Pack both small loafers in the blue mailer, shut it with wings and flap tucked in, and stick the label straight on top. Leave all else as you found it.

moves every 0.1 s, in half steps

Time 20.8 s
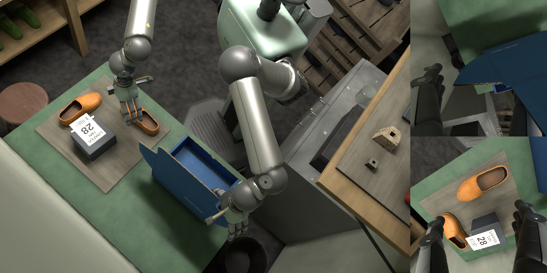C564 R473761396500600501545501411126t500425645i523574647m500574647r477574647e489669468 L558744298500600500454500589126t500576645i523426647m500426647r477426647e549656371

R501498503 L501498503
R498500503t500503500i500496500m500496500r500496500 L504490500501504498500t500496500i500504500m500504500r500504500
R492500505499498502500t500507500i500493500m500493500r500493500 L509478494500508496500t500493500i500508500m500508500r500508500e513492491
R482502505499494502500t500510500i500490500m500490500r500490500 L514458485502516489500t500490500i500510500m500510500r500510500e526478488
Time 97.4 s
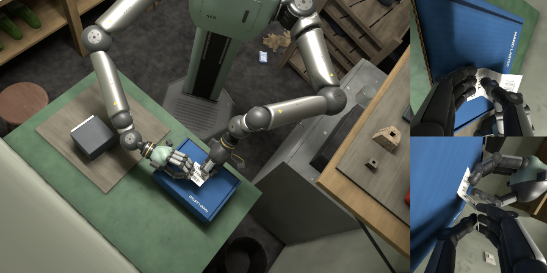C564 R532770336589509455529414541000t500491645i523504645m500504645r477501645e446728437 L547776340465584459446446435006t500512645i523488647m500489647r477489647e644712388

Rt500507498i500499500m500494498
Rt500502499m500498499r500499499
Rt500499500i500501500m500501500r500501500
Li500495502
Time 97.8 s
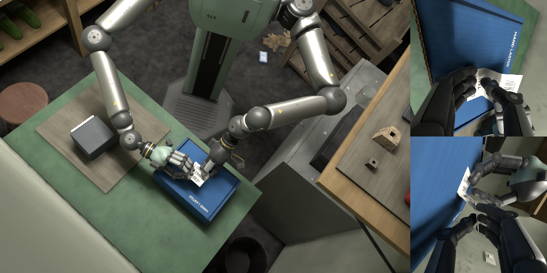C564 R532770336589509455529414541000t500490646i523504645m500505646r477501645e446728437 L547776340465584459446446435006t500512645i523488647m500489647r477489647e644712388

Rt500499500i500502500m500501500r500502500
Ri500502500m500501500
Rt500497499i500504500m500503500r500504500
Rt500493499i500508501m500508500r500510501 Lr500490503
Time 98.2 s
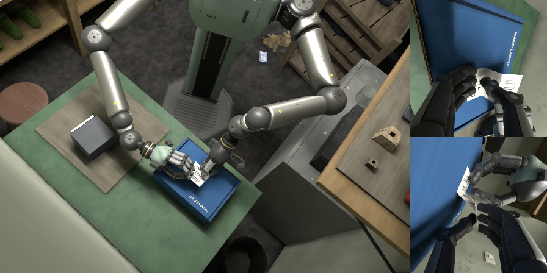C564 R532770336589509455529414541000t500488646i523507645m500506646r477503645e446728437 L547776340465584459446446435006t500512645i523488647m500489647r477489647e644712388

Rt500492499i500508501m500508501r500511501
Rt500494499r500509501
Rt500496499i500503501
Rt500498499
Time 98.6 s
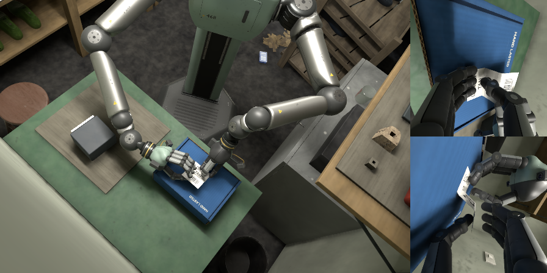C564 R532770336589509455529414541015t500480645i523514646m500514646r477514646e446728437 L547776340465584459446446435006t500512645i523488647m500489647r477489647e644712388

Rt500500499m500501500
R502494504t500501499m500501500r500501500 Li500496501
R505490508
R510484511t500502500
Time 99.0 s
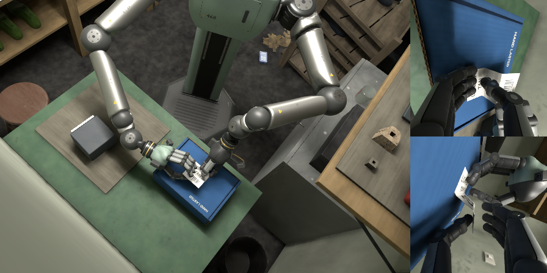C564 R533769337589509456529414541017t500480644i523515647m500514646r477515646e445727437 L547776340465584459446446435006t500512645i523488647m500489647r477489647e644712388

R510482511t500503500
R505476508
R500474500t500503500
R495468492e499482494
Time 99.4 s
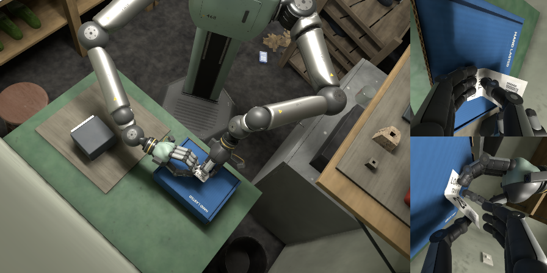C564 R534765338589509456529414541017t500480645i523515647m500515646r477515646e443725438 L547776340465584459446446435005t500512645i523489646m500489646r477490646e644712388

R492468490t500505499e500482493 Li500496502r500490503
R490468489t500507498e499484494 Li500496502r500489503
R490478494
R496490500t500505499 Li500498501
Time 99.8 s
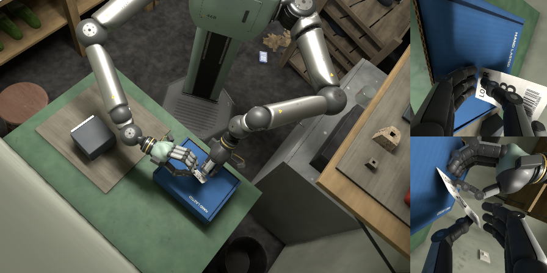C564 R532759336589509455529414541013t500484644i523515647m500515646r477515646e443721438 L547776340466584459446446435006t500512645i523488647m500489647r477488646e644712388

hold
Lr500491503
Rt500500501
Rt500499500
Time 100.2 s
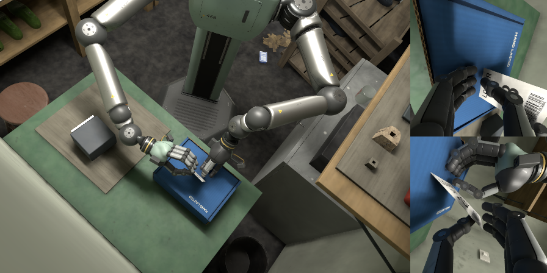C564 R532759336589509455529414541010t500487644i523515647m500515646r477515646e443721438 L547776340466585459446447435006t500512645i523488647m500489647r477488646e644712388

Rt500498500 Li500499501
R503502499t500498500
Rt500498500 Lm500493502
Rt500498501 Lr500492503
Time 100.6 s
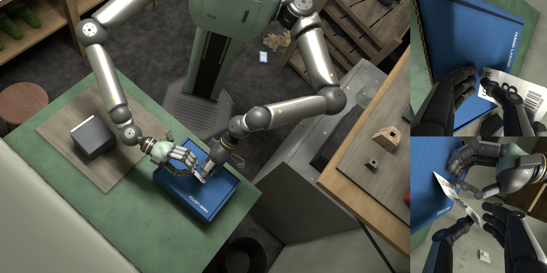C564 R532759336589509456529414541012t500485644i523515647m500515646r477515646e443722438 L547776340466585459446447435006t500512645i523489647m500489647r477488646e644712388

Rt500498501
hold
hold
R498496499t500499500 Lm500494503
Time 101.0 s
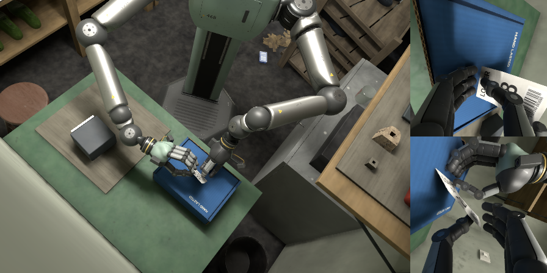C564 R532759336589509455529414541014t500483645i523515647m500515646r477515646e443722438 L547776340466585459446447435006t500512645i523489647m500489646r477488646e644712388

R498492499
R498488496 Lr500492504
R496484495
R498486496
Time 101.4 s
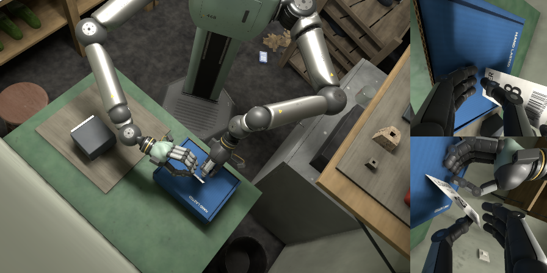C564 R531757335589509455529414541014t500482645i523515647m500515646r477515646e443720437 L547776340466585459446447435006t500512645i523489647m500489647r477489647e644712388

R498492499 Lr500492503
R498496499
hold
Lm500493502
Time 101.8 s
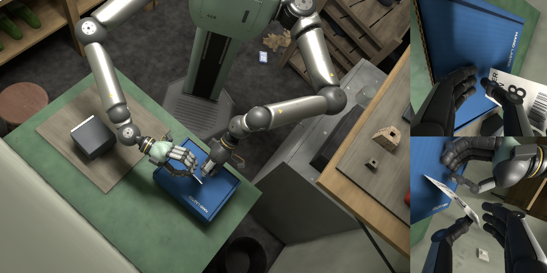C564 R531756335589509455529414541014t500482645i523515647m500515646r477515646e442720437 L547776340465585459446447435006t500512645i523489647m500489647r477489647e644712388

Li500498500
Rt500501499
R500496500
R500492500
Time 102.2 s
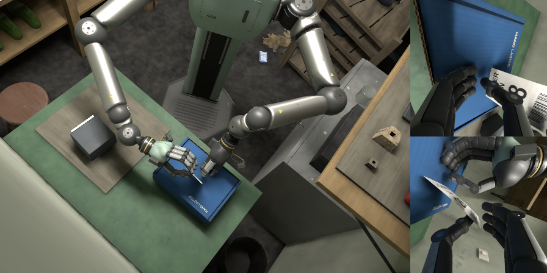C564 R531756335589509455529414541014t500483645i523515647m500515646r477515646e442720437 L547776340465585460446447435006t500512645i523489647m500489647r477489647e644712388

R497488498
R495486497
R495486497 Lm500494501r500492502
R497488498t500500501
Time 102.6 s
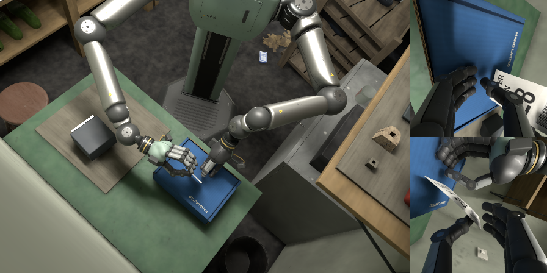C564 R530753334589509455529414541013t500483644i523515647m500515646r477515646e442719437 L547776340465585460446447435005t500512645i523489646m500489647r477489647e644712388

hold
hold
R502500501
Lr500492503
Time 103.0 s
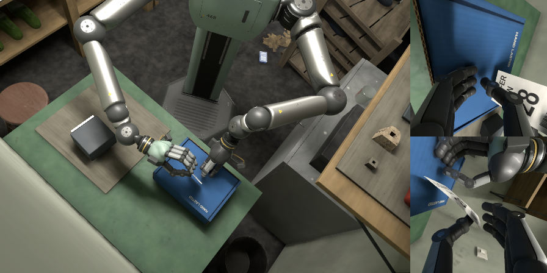C564 R530752334589509455529414541013t500483645i523515647m500515646r477515646e442718437 L547776340465585459446447435006t500512645i523489646m500489646r477489646e644712388

Rt500499500i500501500m500501500r500501500 Lm500493502
Rt500494500i500504500m500505500r500504500 L502502504
Rt500490500i500508500m500508500r500508500 L506492506498502499500i500498501
Rt500486499i500510500m500510500r500510500 L520482510498512499500i500500501m500495503
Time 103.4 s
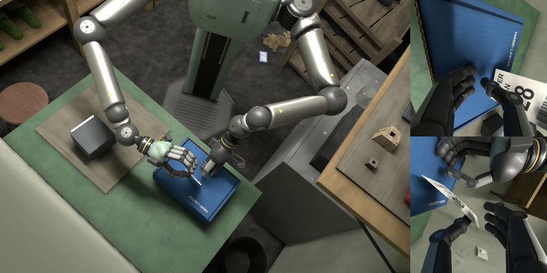C564 R530753333589509455529414541021t500479645i523518647m500518646r477518646e442718437 L548775340465585460446447435009t500512645i523488647m500486647r477487647e645711388

Rt500487499 L535474513500524500500i500501500m500497502
R507496512498498499500t500490499 L542472513500530500500m500504499r500502499
R516500520496496495500 L543474511500532500500m500506498r500506498
R523504531495492492500 L540476512500532500500r500506498
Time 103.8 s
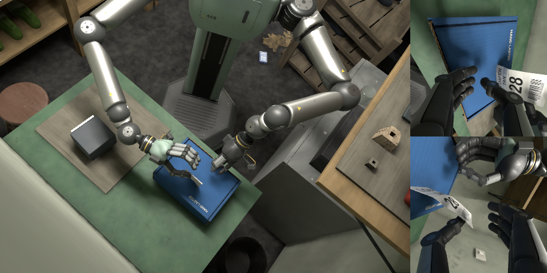C564 R532753336590506457526414543041t500467644i523526647m500526646r477526646e442719438 L557770343457585468432447450008t500512645i523488647m500487647r477486648e656709392

R527506539495488490500t500499500 L541476510500532500500r500504499
R530506543491486487500t500501500 L537480509502530501500
R533506545491486487500t500503500 L530484509502524501500
R526510533496490488500t500504500 L517490506501514498500
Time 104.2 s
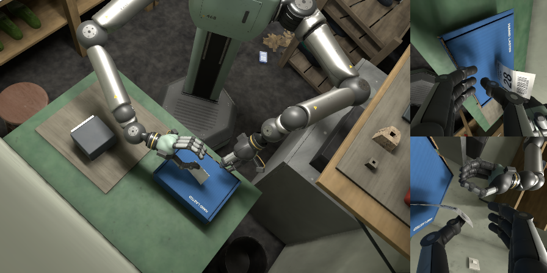C564 R539754345594496466514414549041t500467644i523526647m500526646r477526646e442725439 L564766345451585478423447464006t500512645i523488647m500488647r477488647e664707396

R514516519501494491500t500504500 L505496503501506498500
R497518501511498486500t500504501 L494500501500504500500
R485514486522500481500t500504501 L493500500500504500500
R480514480527502480500 L490498501500506500500
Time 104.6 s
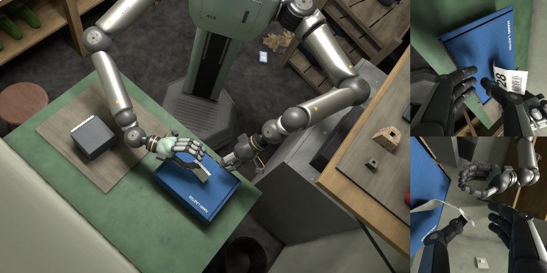C564 R538757344594489466503408539036t500471645i523526647m500526646r477526646e445732440 L563766345451585480422447467006t500512645i523488647m500488647r477488647e664706396

R481512481529506481500t500503500 L487498501500506500500
R485512483529512485500e506516506 L487498501500508500500
R485510486529518492500t500501500 L486498500500510500500
R489508488528520497500 L483498501500510500500
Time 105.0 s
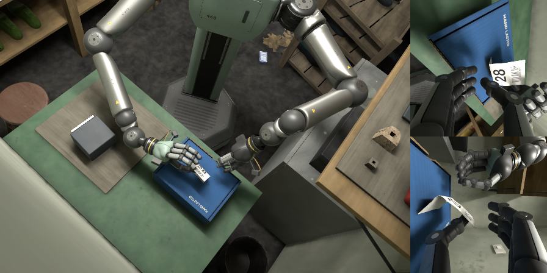C564 R534760340589490455498402517034t500473645i523526647m500526646r477526646e446735442 L560766345450585483420447472006t500512645i523488647m500488647r477488647e661706394

R492508490529522500500 L480498501500512500500
R494508491528522501500 L481498497500512500500
R494508491528520504500t500499500 L481498500500512500500
R495508490530520505500 L481498500499512502500
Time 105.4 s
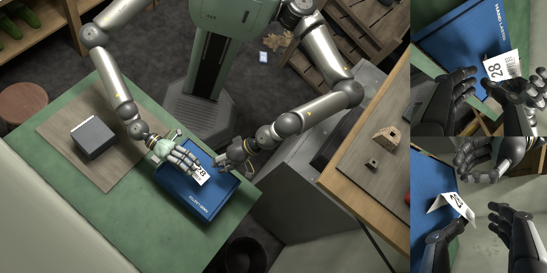C564 R533763337580503440501400495035t500473645i523526647m500526646r477526646e442734445 L556766344449585488418447480006t500512645i523488647m500488647r477488647e657706392

R497506491530520505500 L481498500499512502500
R497510493530518505500t500499500 L481498500500512500500
R494510491530518505500 L484496499500512500500
R495512490532516506500t500499500 L486498500500510500500
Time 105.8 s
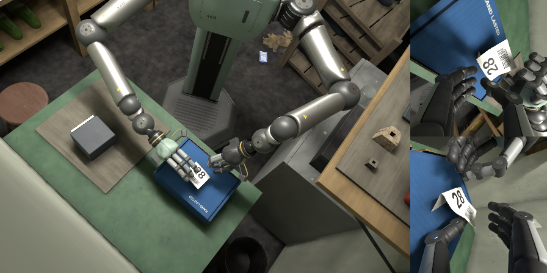C564 R531766334571521432502404472035t500472645i523526647m500526646r477526646e440730445 L552765343447585493416447487006t500512645i523488647m500488647r477488647e653705390

R497514491533514504500 L488498500498508499500
R497512491532512502500e508476477 L490498501500506500500
R495516490532512502500e510474473 L492498502500504500500
R494516491529508500500 L494498501500504500500e489490495
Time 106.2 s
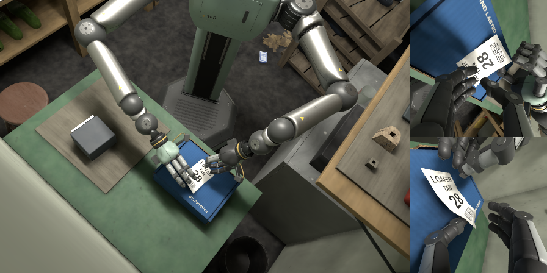C564 R530770331564539434501413450036t500472645i523526647m500526646r477526646e441725441 L550765343447585495416447491006t500512645i523488647m500488647r477488647e650705389

R496514495520502494500t500499499 Le492494497
R497508498510502495500 L499498502
R499502502504500498500
R501498503
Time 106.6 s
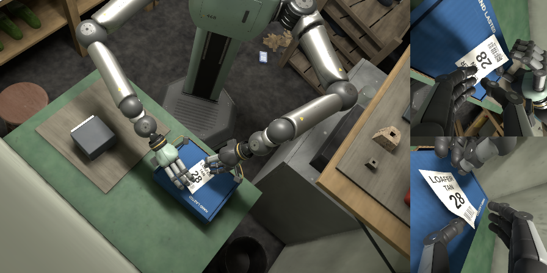C564 R530772331565542436498417444037t500471644i523526647m500526646r477526646e442724440 L549765343447585495416447492006t500512645i523488647m500488647r477488647e649704389

R501498503500500500500
hold
Rt500501501
hold
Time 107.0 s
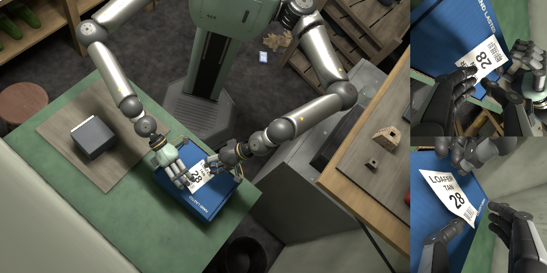C564 R530772331565542436498418443037t500471645i523526647m500526646r477526646e442724439 L549765343447585495416447492006t500512645i523488647m500488647r477488647e649704389

R499496502
hold
hold
hold
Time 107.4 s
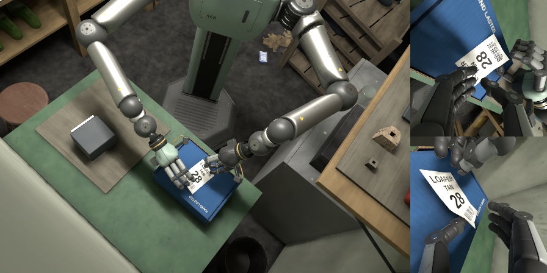C564 R530772331565542436498418443036t500472645i523526647m500526646r477526646e442724440 L549765343447585495416447492006t500512645i523488647m500488647r477488647e649704389

R502494497500494500500
R504492491500490500500
R506492487500484500500
R506496487500482500500
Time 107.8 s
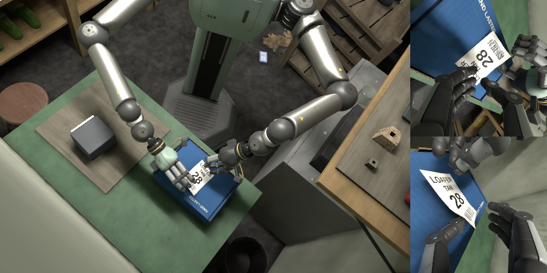C564 R531771328570542442503418443036t500472645i523526647m500526646r477526646e444723437 L549765343447585495416447492006t500512645i523488647m500488647r477488647e649704389

R506498487500484500500
R505502492499486502500
R502502497499492502500
hold
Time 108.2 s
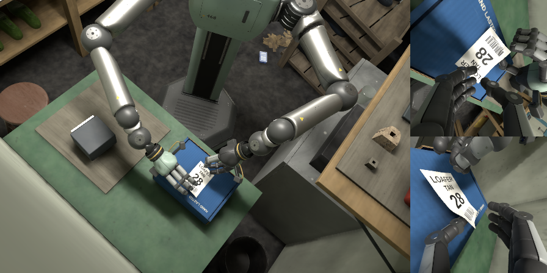C564 R532771326575542448508417444036t500472645i523526647m500526646r477526646e448721433 L549765343447585495416447492006t500512645i523488647m500488647r477488647e649704389

hold
hold
hold
Rt500500499 L485504493
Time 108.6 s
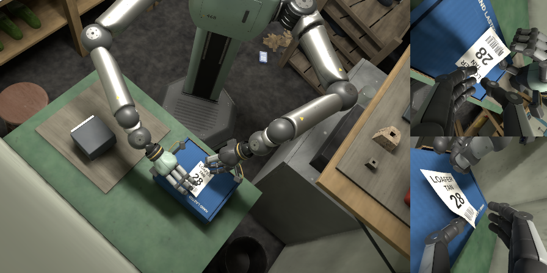C564 R531771327575542448508417444036t500472645i523526647m500526646r477526646e448721433 L549765343447585495416447492006t500512645i523488647m500488647r477488647e649704389

L471512482
L463518476
R499498502 L465524477
L477530488
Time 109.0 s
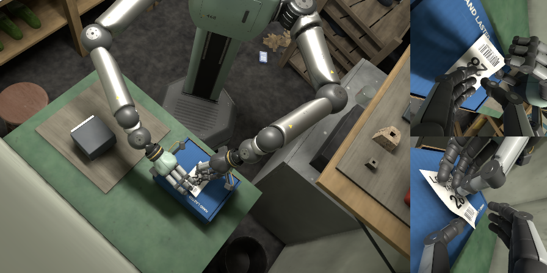C564 R531771326574542448508417444036t500472644i523526647m500526646r477526646e448721433 L542770338447585496416447492006t500512645i523488647m500488647r477488647e641705386

L491532496
Rt500500501 L498528499
L502522501
L502520504
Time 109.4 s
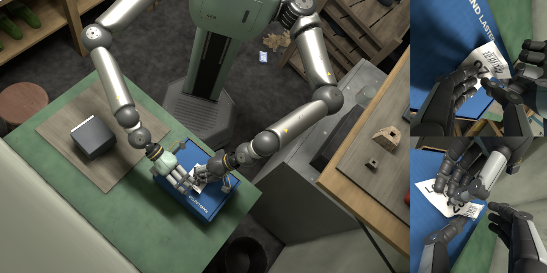C564 R532771327574542448508417444038t500470645i523526647m500526646r477526646e448721433 L541775337447585495416447492005t500512645i523491646m500490646r477490646e639708386

Rt500503500 L502518504
L501516503501502498500i500496502
Rt500505499 Li500494502r500496501
Rt500506499 L500512504i500493503m500495502r500495502
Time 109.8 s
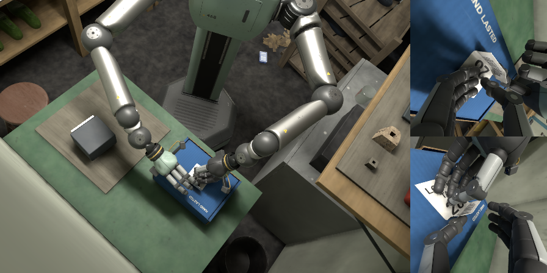C564 R531771327574542448508417444037t500471646i523526647m500526646r477526646e448721433 L541776337447585495416447492002t500512645i523494644m500493645r477493645e638708386

Li500492503r500494502
Rt500501499 Li500491504m500493503r500493503
R494500506t500499500 L500510504500502500500i500490504m500492503r500492503
R487498509t500499500 L500510504500504500500r500492503
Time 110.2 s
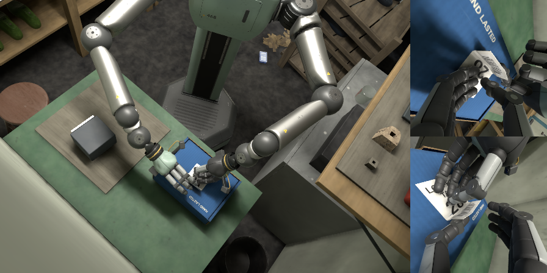C564 R531771327574542448508417444035t500473645i523526647m500526646r477526646e447721433 L541776337447585495416447493003t500512645i523492645m500492645r477492646e638708386

R482496510 L500512504501506498500i500490504m500492503r500491503
R481496511 L501512506503508499500i500490504m500492503
R480496513 L502514504503508499500i500489504m500491503r500491503
R480496513 L502514504501506498500
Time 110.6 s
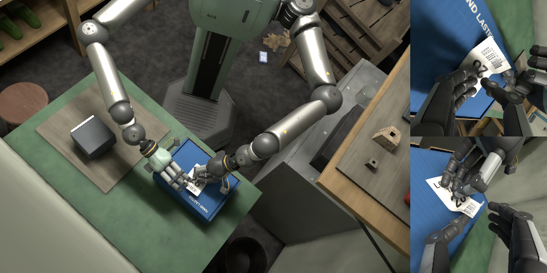C564 R526770329574542448508417444035t500473645i523526647m500526646r477526646e444721436 L541776337447585498415447497004t500512645i523491646m500490646r477490646e637708385

R484496511 L501514506501506498500i500489504m500491503r500491503
R486498507 L502516504503506499500
Li500490504m500492503
hold
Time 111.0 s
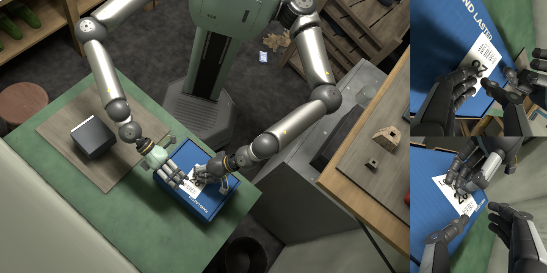C564 R524770331574542448508417444035t500473645i523526647m500526646r477526646e442720438 L541775337447585499415447500005t500512645i523489646m500489646r477489647e637707385

hold
Li500490504m500492503
hold
hold
R500500500 Li500490504
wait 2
R500500504498494506500
R498500511499486513500
R497498512497482519500
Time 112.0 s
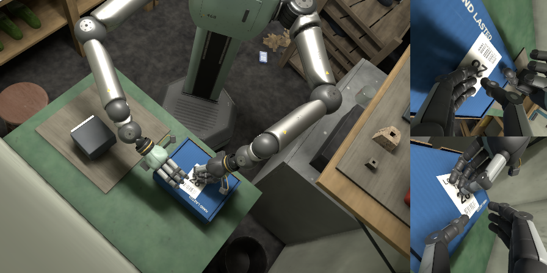C564 R523770332575545452515417445035t500473645i523526647m500526646r477526646e442718437 L541775337447585499415447500005t500512645i523489646m500489647r477489647e637707385

R496498517495478523500
R495498518495478526500 Li500489504
R495498518497478524500
R496500517497476524500
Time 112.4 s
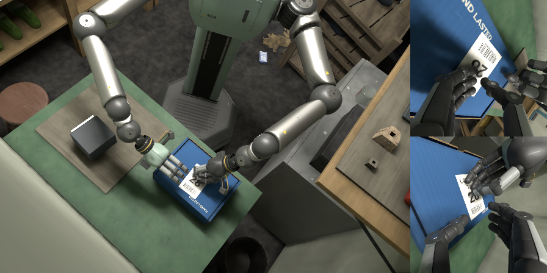C564 R522770336573556462537420453035t500473645i523526647m500526646r477526646e443710434 L541775337447585499415447500005t500512645i523489647m500489647r477489647e637707385

R496500517495476526500 L504518505
R496498517495476526500
R497498519497478527500
R495500518497478527500 Lr500493502
